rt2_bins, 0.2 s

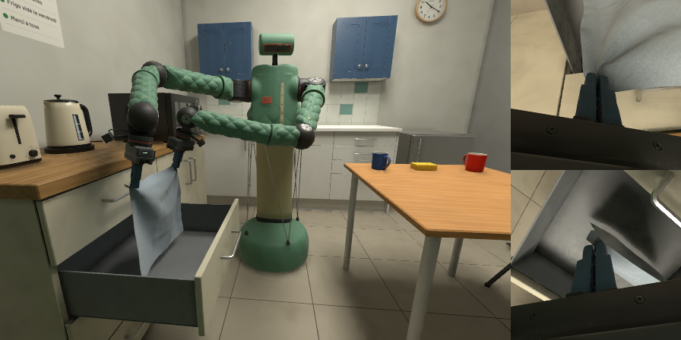R 989 -412 851, 14 -17 -98, -65 -76 3, 2. L 708 -403 849, -2 -33 -94, 93 -35 10, 3. Camera 1649 35 1066, -97 -10 -24, -10 99 0

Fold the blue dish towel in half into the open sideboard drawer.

0 127 128 124 128 128 128 244 128 128 124 128 128 128 242
